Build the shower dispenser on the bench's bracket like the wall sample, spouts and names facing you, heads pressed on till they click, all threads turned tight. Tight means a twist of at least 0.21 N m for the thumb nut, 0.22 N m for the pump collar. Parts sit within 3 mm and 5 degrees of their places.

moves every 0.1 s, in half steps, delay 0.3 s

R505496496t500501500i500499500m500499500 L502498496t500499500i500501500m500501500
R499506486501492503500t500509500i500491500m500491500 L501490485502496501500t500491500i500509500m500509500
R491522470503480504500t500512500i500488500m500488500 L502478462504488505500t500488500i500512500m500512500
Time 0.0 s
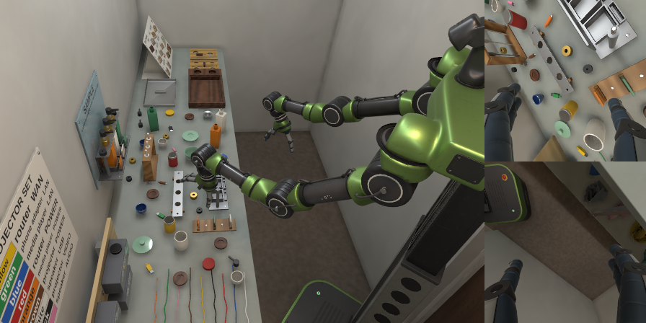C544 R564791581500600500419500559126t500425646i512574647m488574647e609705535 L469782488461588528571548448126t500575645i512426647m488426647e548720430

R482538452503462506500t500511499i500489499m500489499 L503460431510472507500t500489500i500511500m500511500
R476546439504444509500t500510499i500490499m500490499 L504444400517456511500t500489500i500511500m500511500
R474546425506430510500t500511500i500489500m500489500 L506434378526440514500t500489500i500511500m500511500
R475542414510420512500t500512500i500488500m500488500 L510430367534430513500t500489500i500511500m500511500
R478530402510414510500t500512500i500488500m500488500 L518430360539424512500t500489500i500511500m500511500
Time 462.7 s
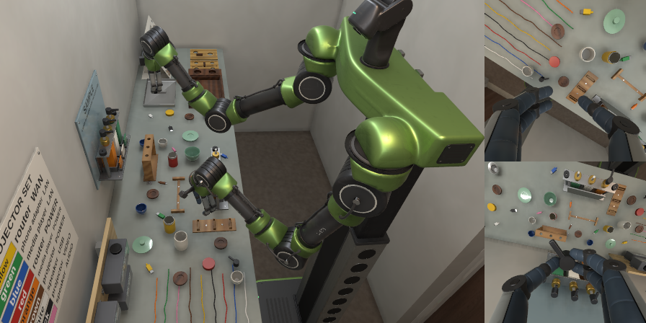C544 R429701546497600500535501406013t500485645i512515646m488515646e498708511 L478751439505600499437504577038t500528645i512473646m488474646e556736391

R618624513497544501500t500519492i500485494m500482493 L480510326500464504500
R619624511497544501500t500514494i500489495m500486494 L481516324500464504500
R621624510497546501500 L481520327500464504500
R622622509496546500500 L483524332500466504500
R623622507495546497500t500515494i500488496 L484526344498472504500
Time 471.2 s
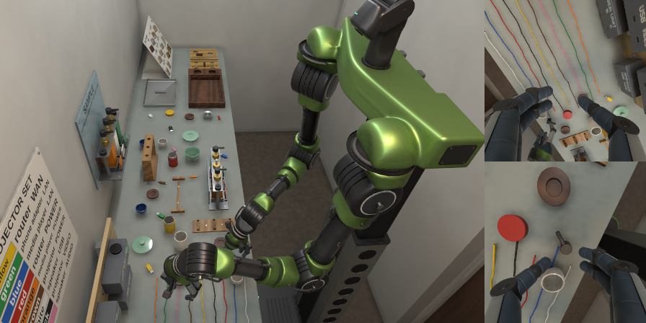C544 R512809430505600503586494551042t500470646i512529647m488529647e576737505 L469757370500600501408500540038t500528645i512473646m488474646e562738378

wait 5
R501500503
hold
hold
hold
R505510503500494500500
R507522504500490500500
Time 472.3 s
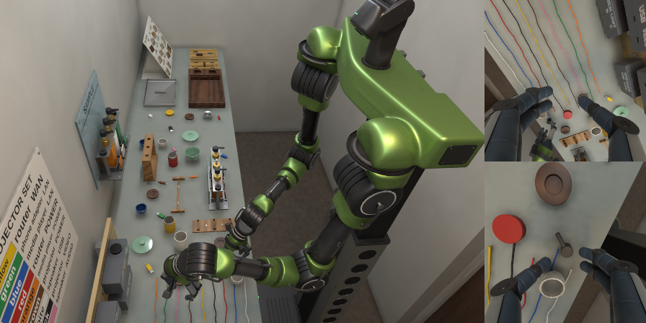C544 R512810430505600503586494551042t500470646i512529647m488529647e576737505 L469757370500600501408500540038t500528645i512473646m488474646e562738378

R509534505
R505540503
R504540502
R502534501
R502524501
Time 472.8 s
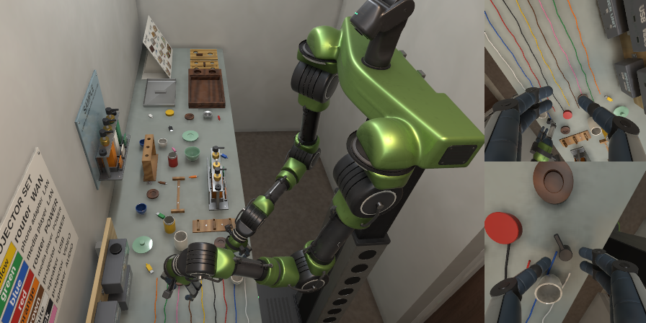C544 R513816431505600503584494555042t500470646i512529647m488529647e576737505 L469757370500600501408500540038t500528645i512473646m488474646e562738378

hold
hold
Rt500505500i500495500m500496500
Rt500513500i500487500m500488500
Rt500513500m500488500
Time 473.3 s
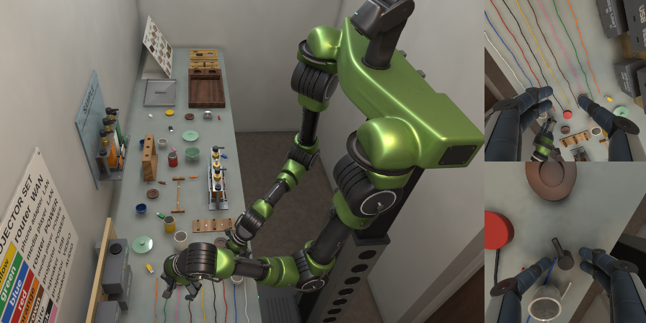C544 R513820431505600503584494555042t500470646i512529647m488529647e576737504 L469757370500600501408500540038t500528645i512473646m488474646e562738378

Rm500488500
Rt500506500i500494500m500494500
Rt500502499i500498499m500499499
Rt500511495i500492497m500493497
Rt500519491i500486494m500487494
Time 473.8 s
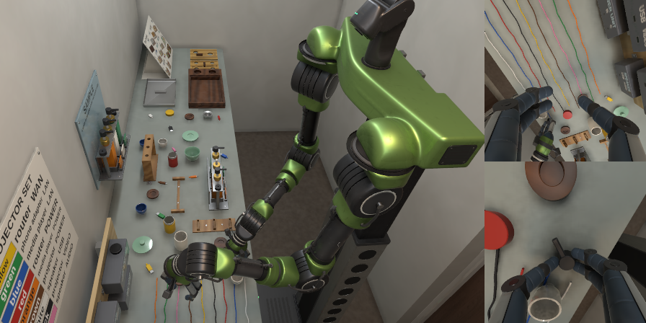C544 R513820431505600503584494555018t500482646i512517647m488517647e576737504 L469757370500600501408500540038t500528645i512473646m488474646e562738378

Rt500520490i500484493m500485494
Rt500521490i500482492m500483493
Rt500522489i500481491m500481492
Rt500523488i500480491m500480491
hold
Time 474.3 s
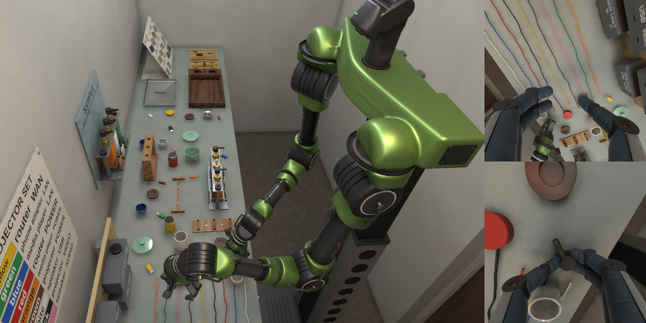C544 R513820431505600503584494555013t500486644i512516646m488516646e576737504 L469757370500600501408500540038t500528645i512473646m488474646e562738378

Ri500479491m500480491
Rt500524488m500479491
R502494501
R502476501
R501452503
R499434511499510502500
R497424523501524503500
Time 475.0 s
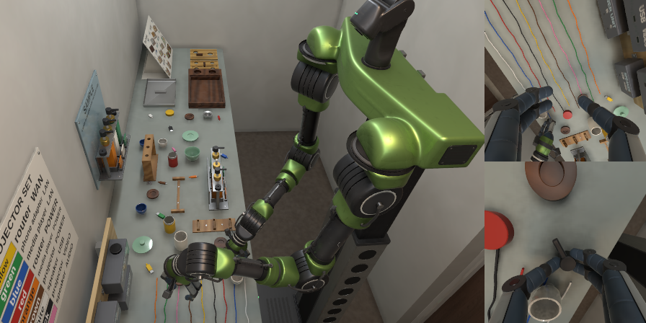C544 R513819431505600503584494555013t500486644i512515646m488516646e576737504 L469757370500600501408500540038t500528645i512473646m488474646e562738378

R491422547501542503500
R485424571501558503500
R479424595499572502500
R475424611501580503500
R473422624501584503500
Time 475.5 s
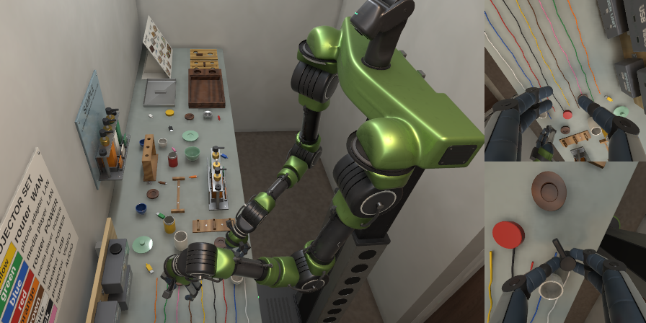C544 R511805437504600502592495539013t500486644i512515646m488516646e580736508 L469757370500600501408500540038t500528645i512473646m488474646e562738378

R471420632501586503500
R469420635501586503500
R468420637499588502500
R469422638500588500500
R469422638500588500500
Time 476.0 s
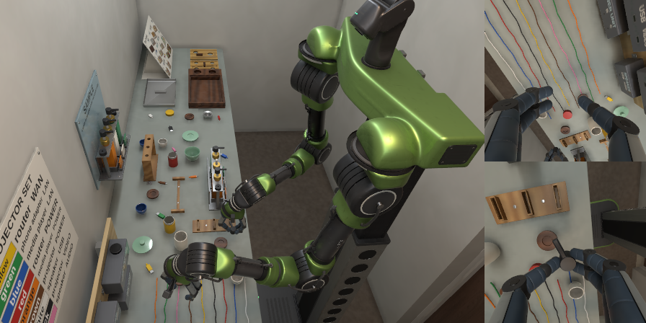C544 R506791458503600499599497490013t500486644i512515646m488516646e591734509 L469757370500600501408500540038t500528645i512473646m488474646e562738378

R469424638500586500500
R469428638500586500500
R471432639501586498500
R471434639499586497500t500523489
R469440640499586497500
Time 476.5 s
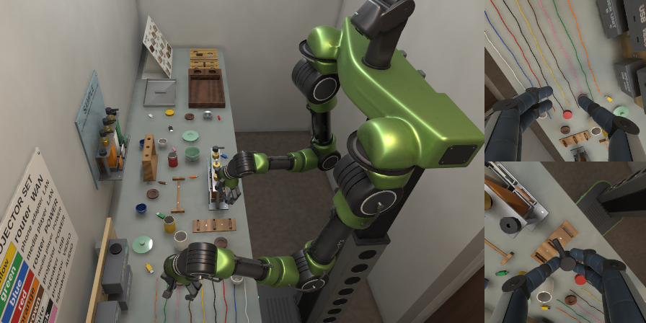C544 R500776484502600496577496436013t500486644i512515646m488516646e594734497 L469757370500600501408500540038t500528645i512473646m488474646e562738378

R468446641499588497500
R468458641500588496500
R468468637498586495500
R473484624498578495500
R476500605497568496500
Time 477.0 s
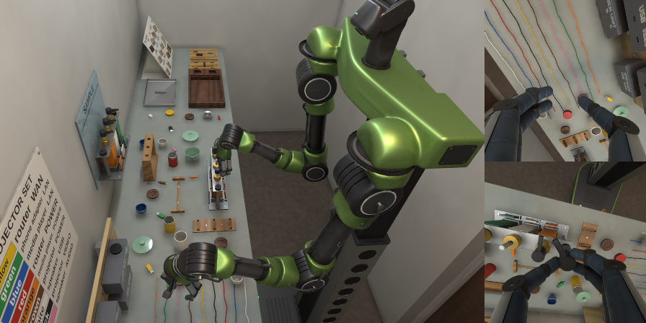C544 R493764514500600493523493403013t500486644i512515646m488516646e577738489 L469757370500600501408500540038t500528645i512473646m488474646e562738378

R484520577499552497500
R489536551501538498500
R495546527501522498500
R498544512
R501534503
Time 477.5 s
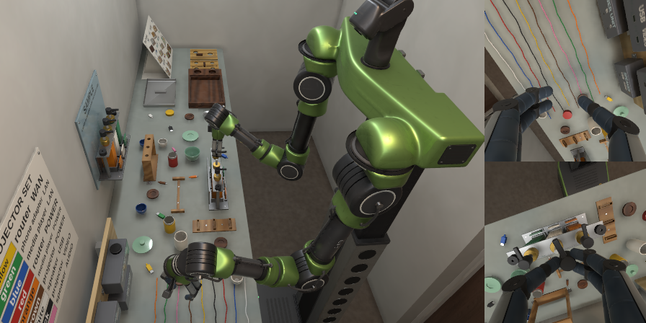C544 R488764532499600491481491402013t500486644i512515646m488516646e561739492 L469757370500600501408500540038t500528645i512473646m488474646e562738378

R502522501
R502512501
hold
hold
hold
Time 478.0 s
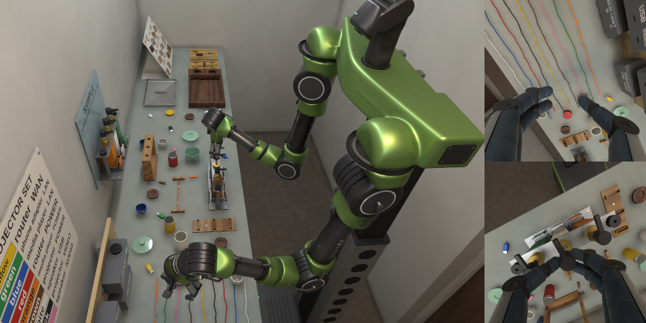C544 R488771535499600492475492404013t500486644i512515646m488516646e561739492 L469757370500600501408500540038t500528645i512473646m488474646e562738378

hold
hold
hold
R504498497
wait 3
R503510499
R503520499499502502500
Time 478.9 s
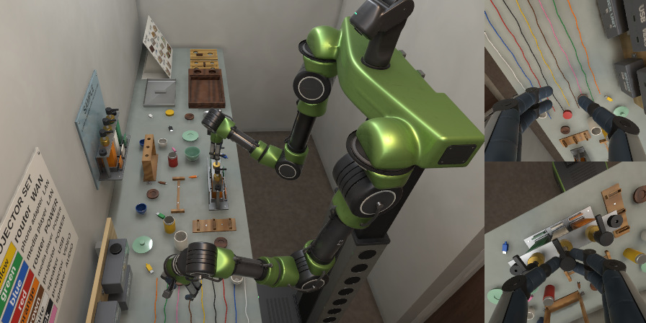C544 R488771534499600492475492404013t500486644i512515646m488516646e561739492 L469757370500600501408500540038t500528645i512473646m488474646e562738378

R503526499t500522490i500478490m500478490
R503526499
R503524499
R503526499
R503524499
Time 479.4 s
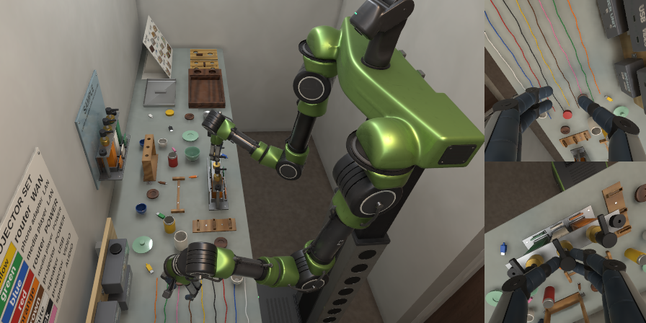C544 R488774534498600491474491404013t500486644i512515646m488516646e562739492 L469757370500600501408500540038t500528645i512473646m488474646e562738378

Rt500523489
hold
hold
R503506499
R503500499
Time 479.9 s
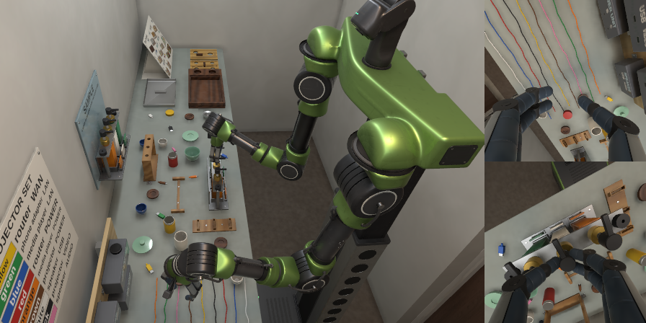C544 R488776534498600492474491404013t500485644i512515646m488516645e563739492 L469757370500600501408500540038t500528645i512473646m488474646e562737378

R503496499
R503494499
hold
hold
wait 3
R503500499t500512495i500489496m500489496
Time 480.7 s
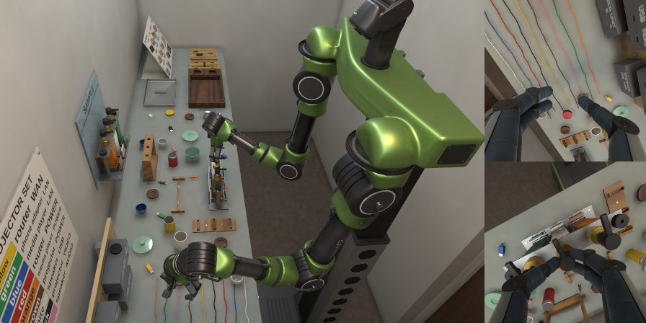C544 R488776534498600491474491404013t500485644i512515646m488516646e563739492 L469757370500600501408500540038t500528645i512473646m488474646e562738378

R503496499t500499500i500499500m500499500
R503476499t500499500i500501500m500501500
R502452501t500498500i500503500m500503500
R505432507t500498500i500504500m500504500
R513424518t500492500i500508500m500508500
R529430543t500491500i500508500
R545438569i500506500m500506500
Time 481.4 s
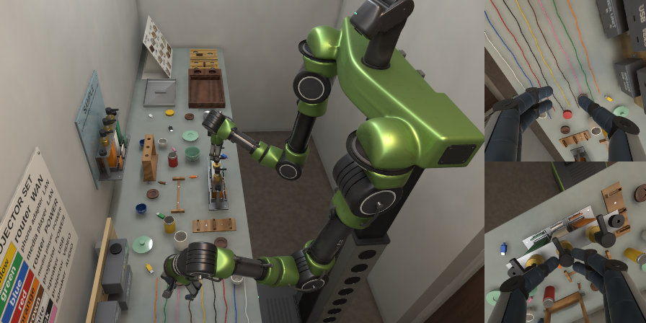C544 R488770535498600491474491404020t500482645i512518646m488519646e561739492 L469757370500600501408500540038t500528645i512473646m488474646e562738378

R560452596t500496500i500504500
R570466610
R564478600
R553486578501500498500
R534492550
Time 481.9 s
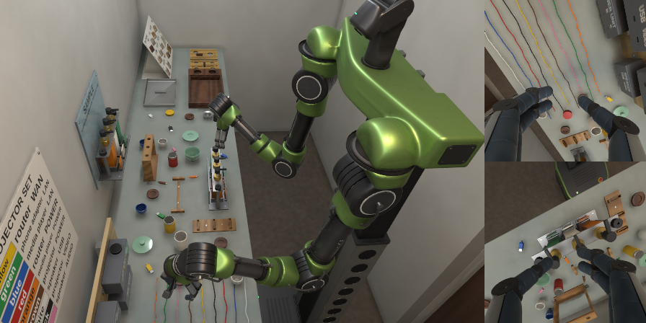C544 R496759548498600491474490404037t500473645i512527646m488527646e559739495 L469757370500600501408500540038t500528645i512473646m488474646e562738378

hold
hold
hold
hold
hold
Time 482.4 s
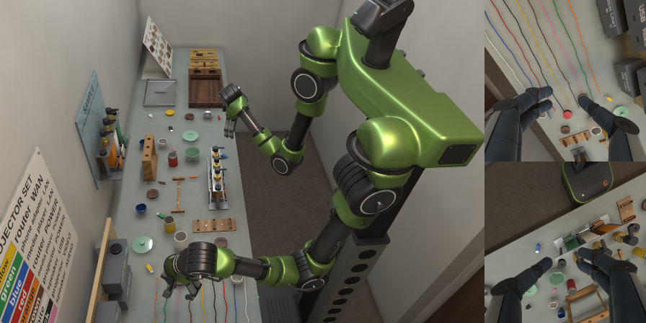C544 R503757558498600491474491404038t500472645i512527646m488527646e558738497 L469757370500600501408500540038t500528645i512473646m488474646e562738378

hold
hold
hold
hold
hold
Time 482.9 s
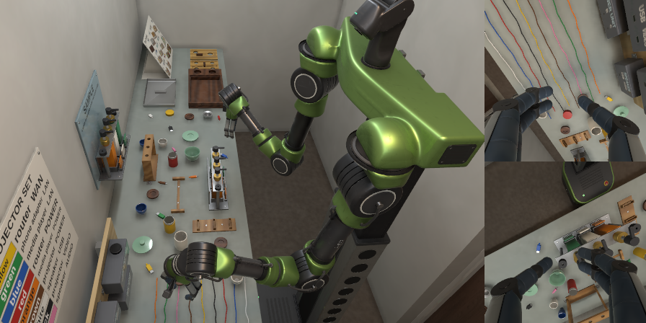C544 R503757558499600491474491404038t500472645i512527646m488527646e558738497 L469757370500600501408500540038t500528645i512473646m488474646e562738378

hold
hold
hold
hold
hold
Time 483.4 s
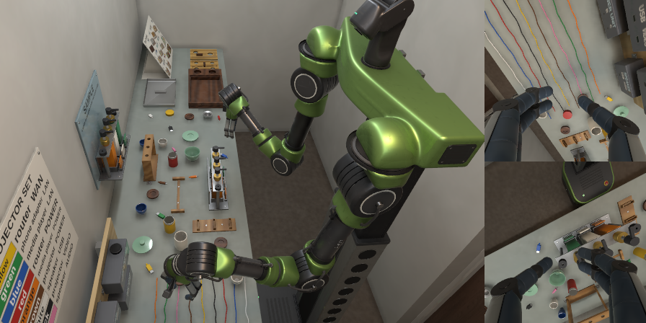C544 R503757558499600491474491404038t500472645i512527646m488527646e558738497 L469757370500600501408500540038t500528645i512473646m488474646e562738378

done
